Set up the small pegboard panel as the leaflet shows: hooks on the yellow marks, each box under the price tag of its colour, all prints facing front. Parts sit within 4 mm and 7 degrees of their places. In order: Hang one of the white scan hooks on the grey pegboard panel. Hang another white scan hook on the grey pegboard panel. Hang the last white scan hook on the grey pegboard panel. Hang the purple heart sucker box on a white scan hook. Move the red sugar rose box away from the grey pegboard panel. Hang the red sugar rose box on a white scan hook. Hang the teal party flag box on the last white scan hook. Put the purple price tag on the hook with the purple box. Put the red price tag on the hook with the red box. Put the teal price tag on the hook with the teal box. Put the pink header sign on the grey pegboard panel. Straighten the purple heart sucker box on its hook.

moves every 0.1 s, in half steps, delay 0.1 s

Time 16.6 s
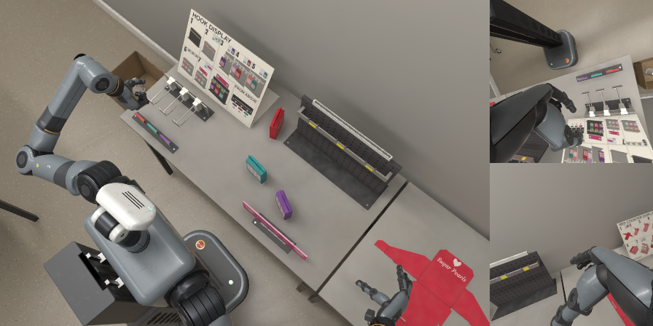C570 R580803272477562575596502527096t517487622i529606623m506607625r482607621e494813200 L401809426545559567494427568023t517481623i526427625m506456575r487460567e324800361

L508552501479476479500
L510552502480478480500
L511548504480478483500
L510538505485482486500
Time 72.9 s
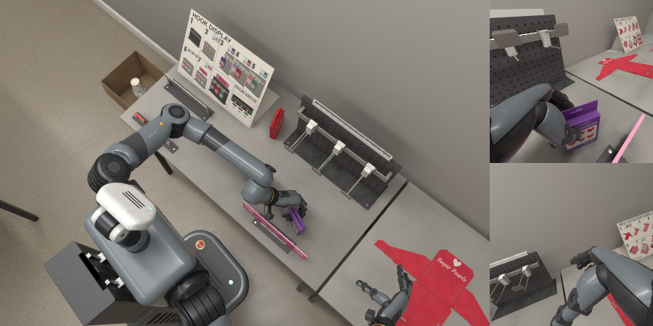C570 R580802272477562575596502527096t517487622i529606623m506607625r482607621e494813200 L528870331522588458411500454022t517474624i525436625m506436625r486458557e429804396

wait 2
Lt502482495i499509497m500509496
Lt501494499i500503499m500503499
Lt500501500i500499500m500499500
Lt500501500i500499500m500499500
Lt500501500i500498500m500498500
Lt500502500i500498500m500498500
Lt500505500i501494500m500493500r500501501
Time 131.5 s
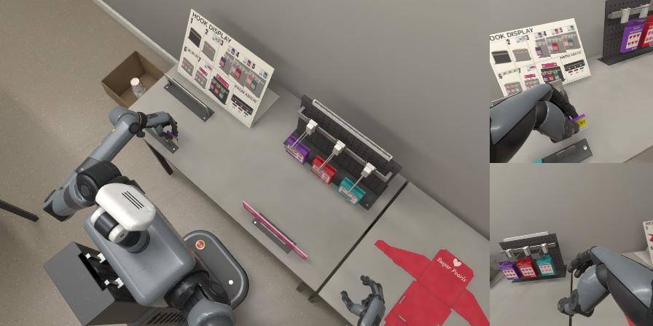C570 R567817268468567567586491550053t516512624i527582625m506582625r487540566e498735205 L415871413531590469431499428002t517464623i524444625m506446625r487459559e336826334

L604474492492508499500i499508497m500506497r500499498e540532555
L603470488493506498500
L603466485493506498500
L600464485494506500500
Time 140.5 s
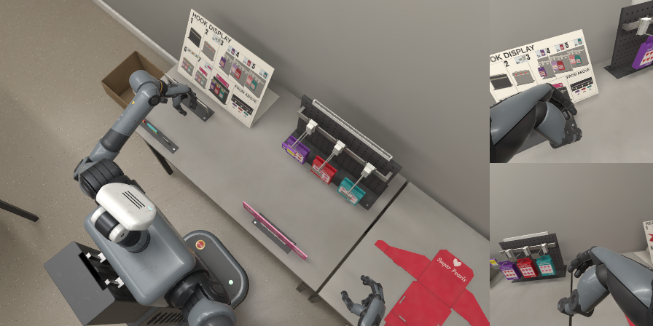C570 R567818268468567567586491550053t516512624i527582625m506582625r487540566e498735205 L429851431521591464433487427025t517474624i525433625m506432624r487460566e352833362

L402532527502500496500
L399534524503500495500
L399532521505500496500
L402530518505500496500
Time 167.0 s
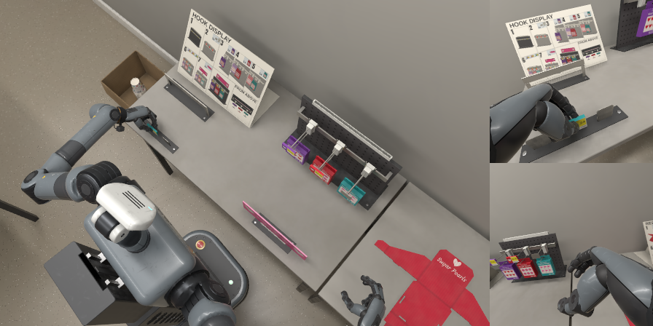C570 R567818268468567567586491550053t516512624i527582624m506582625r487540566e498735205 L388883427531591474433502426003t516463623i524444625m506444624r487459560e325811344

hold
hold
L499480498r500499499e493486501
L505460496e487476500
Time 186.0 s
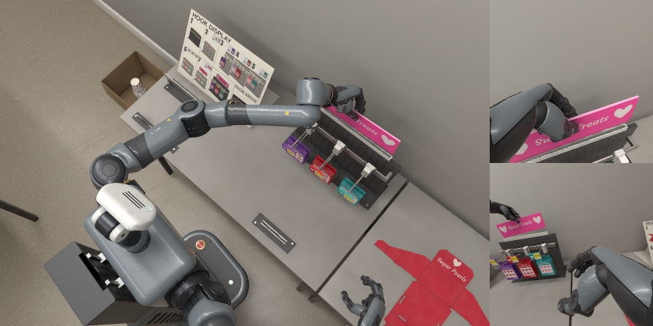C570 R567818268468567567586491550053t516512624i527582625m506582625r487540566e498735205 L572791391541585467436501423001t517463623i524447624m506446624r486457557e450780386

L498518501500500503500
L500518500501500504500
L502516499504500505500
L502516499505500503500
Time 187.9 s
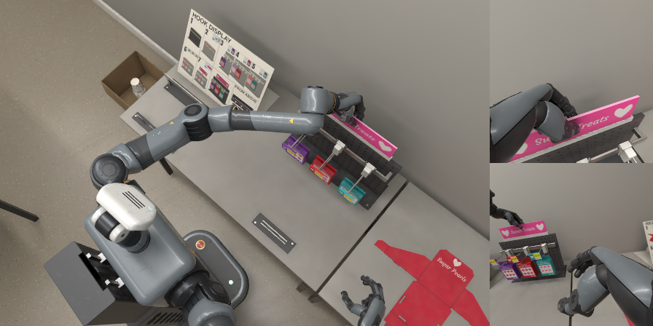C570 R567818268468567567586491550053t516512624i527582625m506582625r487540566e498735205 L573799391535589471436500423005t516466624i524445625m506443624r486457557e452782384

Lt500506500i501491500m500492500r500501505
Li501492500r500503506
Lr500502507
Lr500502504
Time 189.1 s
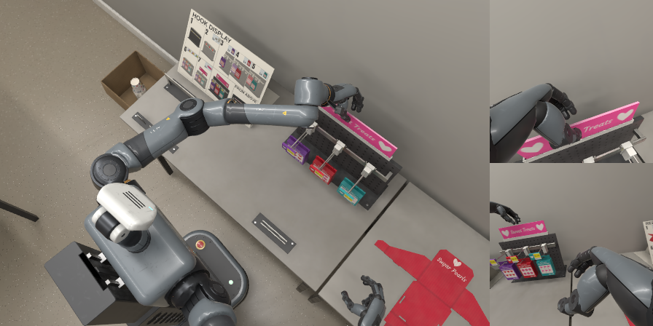C570 R567818268468567567586491550053t516512624i527582625m506582625r487540566e498735205 L567790392535589471436501423028t516475624i526431625m506431624r487460568e449780387

L424486473t500507500i501493500m500493500r500500499
L422492467t500502500i500498500m500498500
L426494469t500507500i501494500m500494500
L435494471t500502500i500498500m500498500
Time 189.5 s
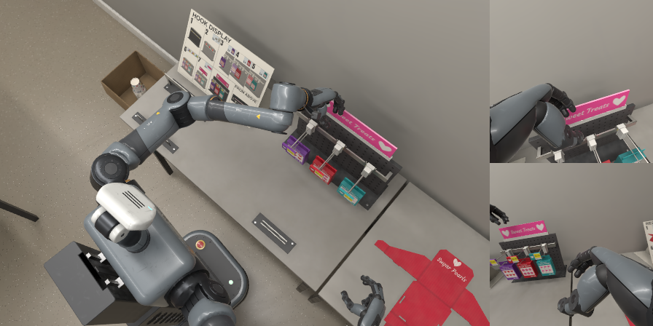C570 R567818268468567567586491550053t516512624i527582625m506582625r487540566e498735205 L550787387536589471436501423038t517480624i526426625m506426624r487460567e438785396

L451496477t500506500i501494500m500494500
L464496483
L482500492t500504500
hold
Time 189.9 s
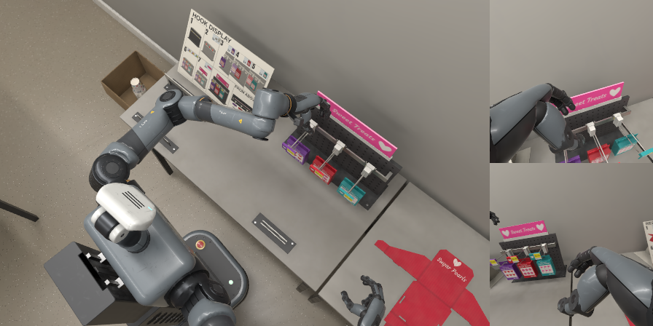C570 R567818268468567567586491550053t516512624i527582625m506582625r487540566e498735205 L541785382536589471436501423050t517486624i527420625m506420624r487460567e432789400

hold
L500500500
L498502501502500499500m500499500
L493512501502498493500
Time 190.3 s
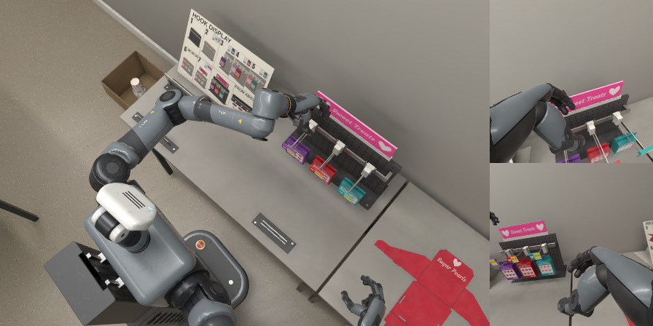C570 R567818268468567567586491550053t516512624i527582625m506582625r487540566e498735205 L541786382535589471436500423052t517487624i527419625m506419624r487460567e432789400

L489526502501498486500t500501500i500499500
L480546507503496476500
L474562512504494470500e426568509
L465576520499498469500
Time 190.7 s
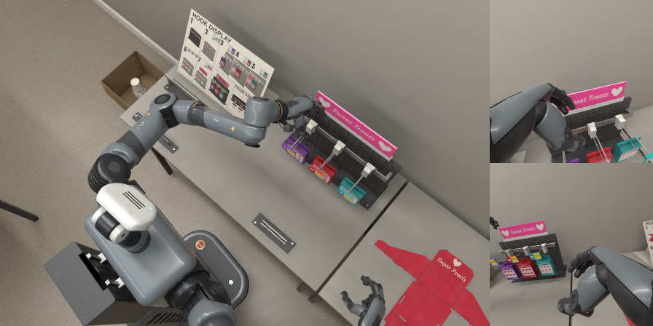C570 R567818268468567567586491550053t516512624i527582625m506582625r487540566e498735205 L538793383547584474439510422053t517488624i527418625m506418624r487460567e425797401

L458580528497500469500
L461570534493502477500
L468552533491504487500
L478532524492502494500
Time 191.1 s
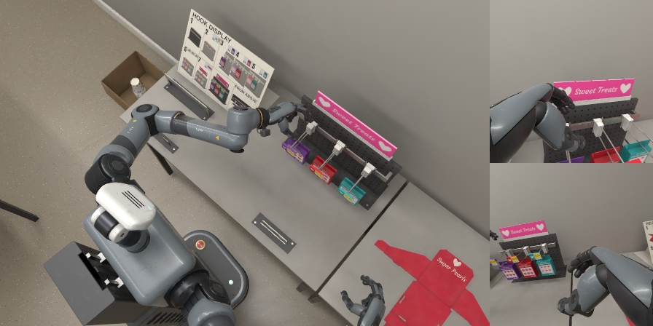C570 R567817268468567567586491550053t516512624i527582625m506582625r487540566e498735205 L530808389562573472442519421053t517488624i527418625m506418624r487460567e405812401

L486520515495502497500
L484516519495502497500
L477524528492502497500e459500504
L463540540485504495500
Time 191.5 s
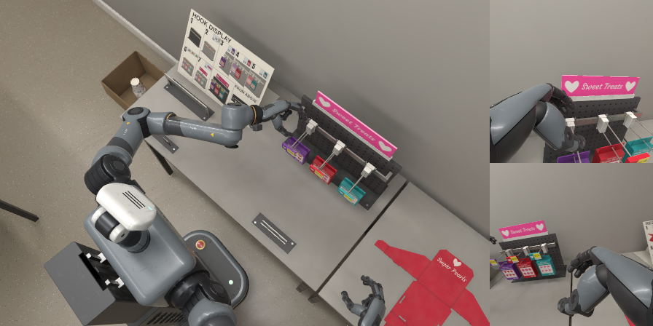C570 R567818268468567567586491550053t516512624i527582625m506582625r487540566e498735205 L527812394564569467441517421053t517488624i527418625m506418624r487460567e397815400

L451554550478508493500
L449574552474508488500
L457590545471508485500
L474604528472508482500
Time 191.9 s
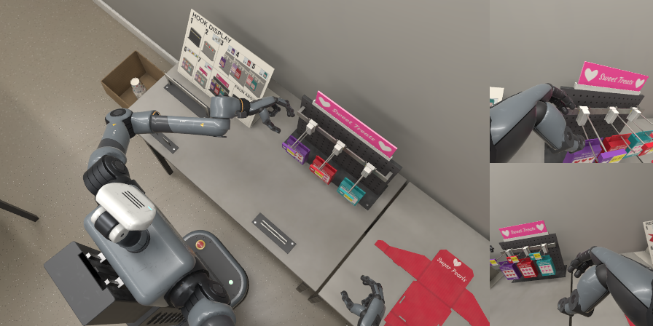C570 R567817268468567567586491550053t516512624i527582625m506582625r487540566e498735205 L517826403567558453438508422053t517488624i527418625m506418624r487460567e382816399

L492610512473508481500
L506606498476506484500
L515592493480506486500
L515566493485504489500
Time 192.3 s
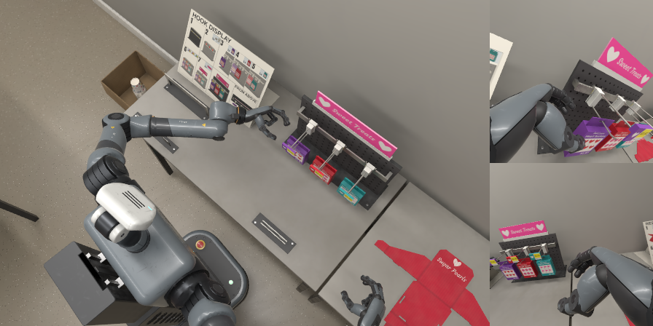C570 R567818268468567567586491550053t516512624i527582625m506582625r487540566e498735205 L516848404570538440434502425053t517488624i527418625m506418624r487460567e378818397

L510544496491502492500
L505524496
L502508499
L500500500498500501500
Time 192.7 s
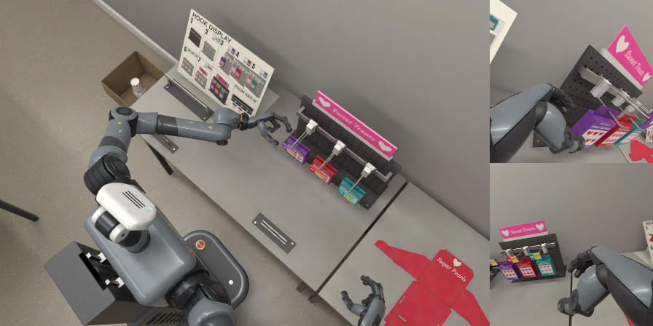C570 R567818268468567567586491550053t516512624i527582625m506582625r487540566e498735205 L518856404571531436433501426053t517488624i527418625m506418624r487460567e384815400

L500500500
hold
hold
L511504491
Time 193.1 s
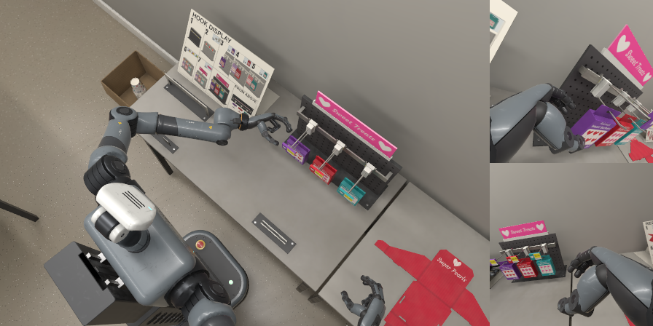C570 R567818268468567567586491550053t516512624i527582625m506582625r487540566e498735205 L518856404570531436433500426053t517488624i527418625m506418624r487460567e384814400

L521508479500502497500
L529512472
L533512471500500497500
L530514474500500497500
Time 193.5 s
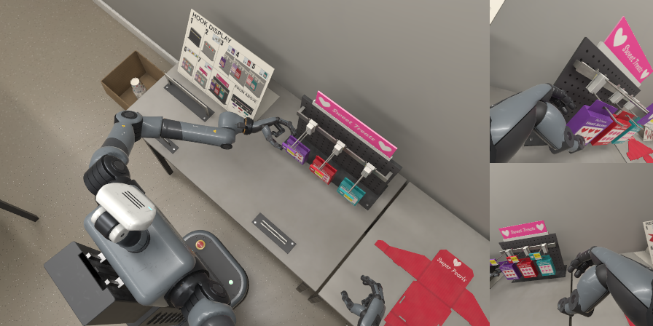C570 R567818268468567567586491550053t516512624i527582625m506582625r487540566e498735205 L523858399570530435432501427053t517488624i527418625m506418624r487460567e387818398

L526512475t500497500i500503500m500502500
L521508479t500495500i500505500m500505500
L517506483t500495500
L509504492t500496500i500505500m500505500
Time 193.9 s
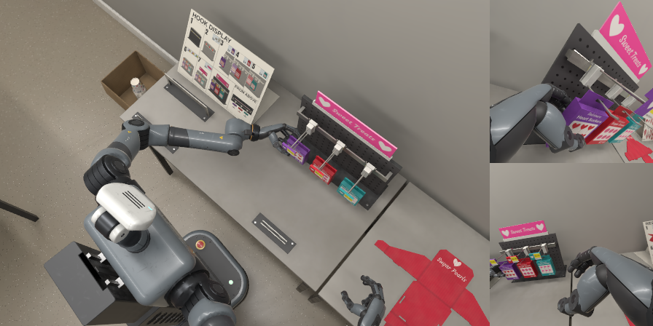C570 R567818268468567567586491550053t516512624i527582625m506582625r487540566e498735205 L528860394570529435432502427047t517485624i526422625m506422624r487460567e392824393

Lt500496500i500505500m500504500
Lt500496500i500505500m500504500
Lt500496500i500505500m500504500
Lt500496500i500505500m500504500
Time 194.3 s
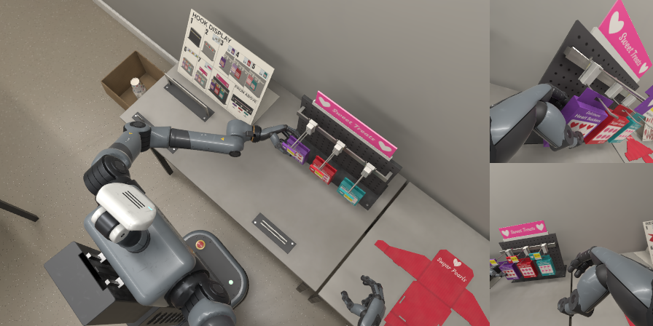C570 R567818268468567567586491550053t516512624i527582625m506582625r487540566e498735205 L529860393570529435432502427037t517480624i526428625m506427624r487460567e393825392

Lt500496500i500505500m500504500
Lt500495500i500505500m500504500
Lt500495500i500505500m500504500
Lt500500499i500501500m500504500
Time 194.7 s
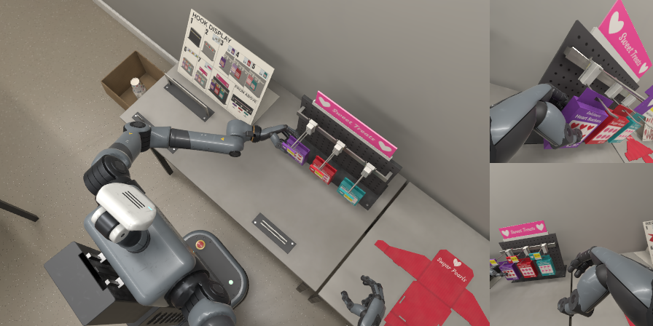C570 R567818268468567567586491550053t516512624i527582625m506582625r487540566e498735205 L529860393570529435432502427027t517476624i525433625m506432624r487460567e393825392

Lt500501500m500504501
Lm500505501
Lt501490499i500505499m500502499r500500499
Lt502480495i499510497m500505496r500500497
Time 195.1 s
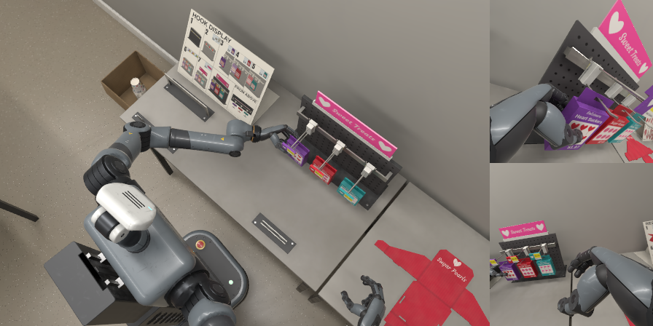C570 R567818268468567567586491550053t516512624i527582625m506582625r487540566e498735205 L529860393571529435432502427026t517477624i525434625m506436626r487460567e393825392

L504502502t502474492i499512496m500508495
L507502505498498501500i499512496r500500497
Li499513497m500511496r500500497
Lr500500497
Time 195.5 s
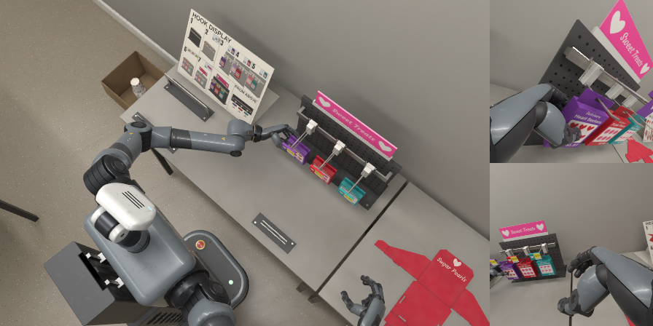C570 R567818268468567567586491550053t516512624i527582625m506582625r487540566e498735205 L530860394571529436433501426022t516473623i525435624m506435624r487460563e394825392

Li499513496r500500497
hold
Lt504477493r500499497
L500500500
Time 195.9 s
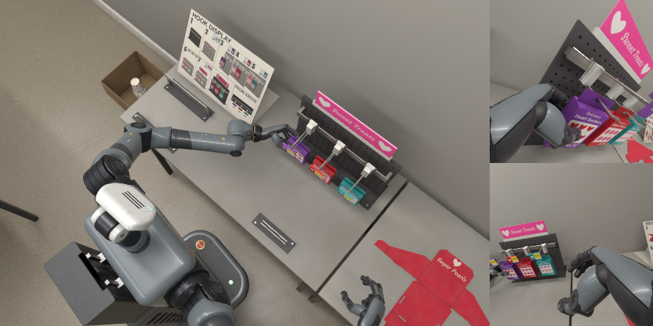C570 R567817268468567567586491550053t516512624i527582625m506582625r487540566e498735205 L530860394571529436433501426022t516474623i525436625m506435624r487459560e394826391

L500498500
L501498502m500510496r500499499
hold
L501500502
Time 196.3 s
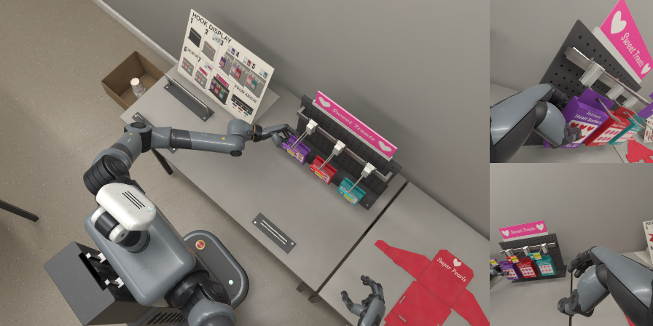C570 R567818268468567567586491550053t516512624i527582625m506582625r487540566e498735205 L530860394571529436433501426022t516474623i525436625m506435624r487458557e394826391

hold
hold
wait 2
Lt502488497i499506498m500505498
Lt501500500i500501500m500501500
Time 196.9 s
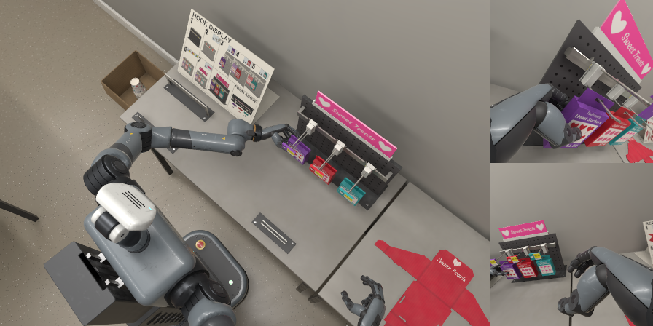C570 R567818268468567567586491550053t516512624i527582625m506582625r487540566e498735205 L530860394571529436433501426022t516474623i525436625m506435624r487458557e394826392

Lt500501500i500499500m500499500
Lt500501500i500498500m500498500
Lt500501500i500498500m500498500
Lt500502500i500498500m500497500
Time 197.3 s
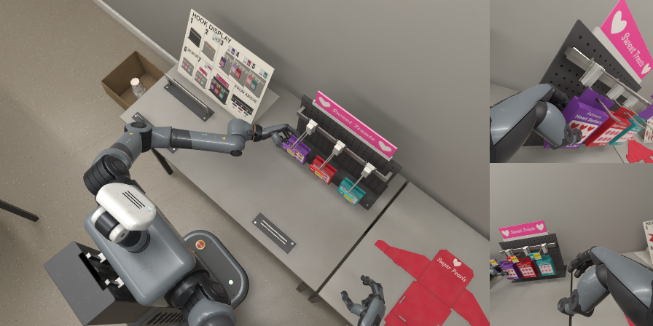C570 R567818268468567567586491550053t516512624i527582624m506582625r487540566e498735205 L530860394571529436433501426027t516477624i525433625m506433624r487458557e394826392

Lt500507500i501492500m500492500r500501503
Li501491500m500491500r500502506
Lr500502506
Lr500501505
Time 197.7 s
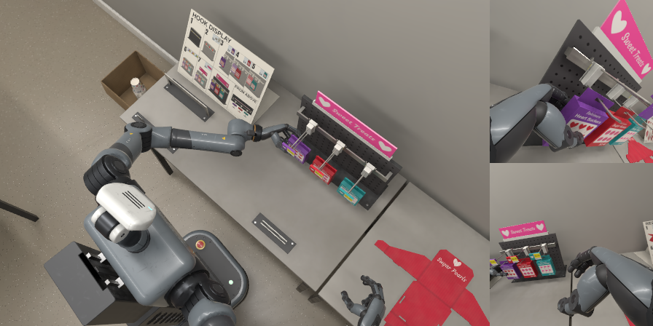C570 R567818268468567567586491550053t516512624i527582625m506582625r487540566e498735205 L530860394571529436433501426041t516482624i526425625m506425625r487459562e394826392

Lr500500504
hold
L492496507t500502500i500497500m500497500
L477492520
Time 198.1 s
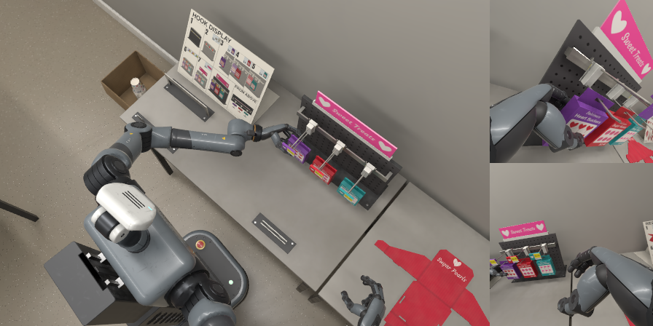C570 R567818268468567567586491550053t516512624i527582625m506582625r487540566e498735205 L530860394571529436433501426044t516484624i526423625m506423625r487460566e394826392

L457486527t501504500i500496500m500496500
L436482524
L420484506i500498500
L411486479t500501500
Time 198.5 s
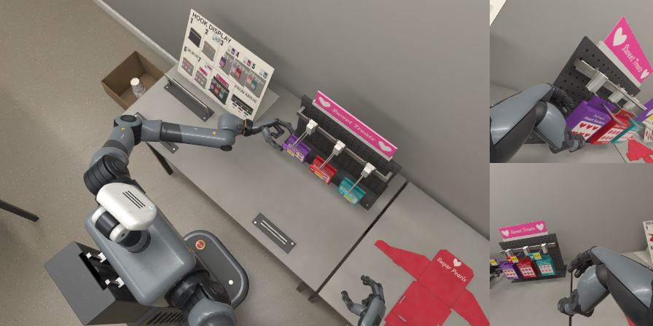C570 R567818268468567567586491550053t516512624i527582625m506582625r487540566e498735205 L519857399571530436433501426052t517487624i527419625m506419625r487460566e386821396

L409490462
L415492460
L429492466
L447494475
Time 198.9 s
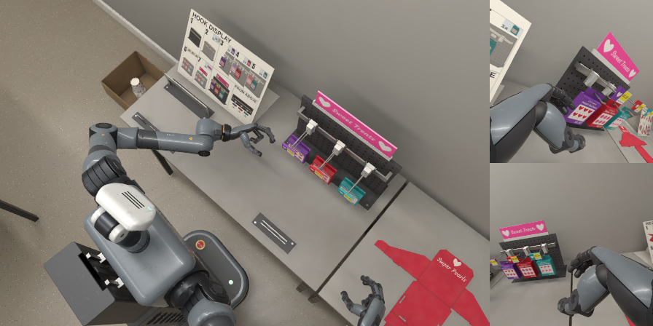C570 R567817268468567567586491550053t516512624i527582625m506582625r487540566e498735205 L500855392571530436433501426053t517488624i527419625m506419625r487460566e366822390

L468498485
L488500492
hold
hold
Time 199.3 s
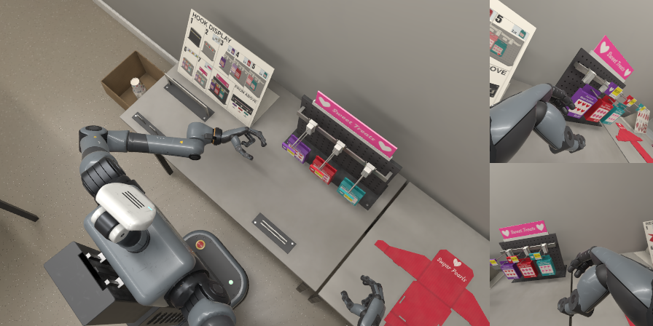C570 R567818268468567567586491550053t516512624i527582625m506582625r487540566e498735205 L494855389571529436433501426053t517488624i527419625m506419625r487460566e358820387

hold
hold
hold
hold
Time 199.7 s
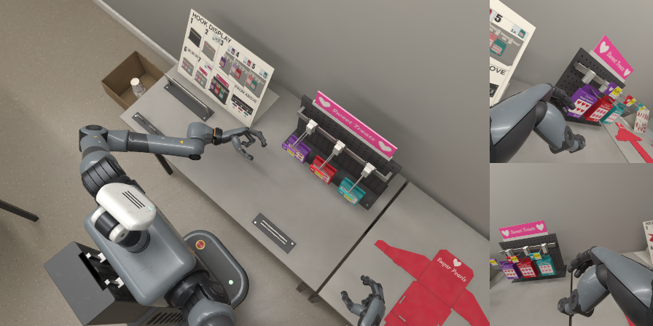C570 R567818268468567567586491550053t516512624i527582625m506582625r487540566e498735205 L494855389571529436433501426053t517488624i527419625m506419625r487460566e358820387

hold
hold
hold
hold
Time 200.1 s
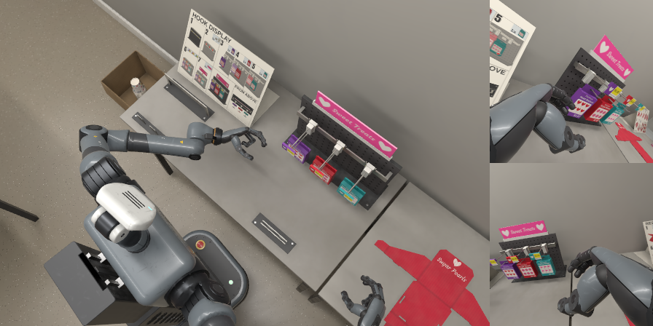C570 R567818268468567567586491550053t516512624i527582625m506582625r487540566e498735205 L494855389571529436433501426053t517488624i527419625m506419625r487460566e358820387

done
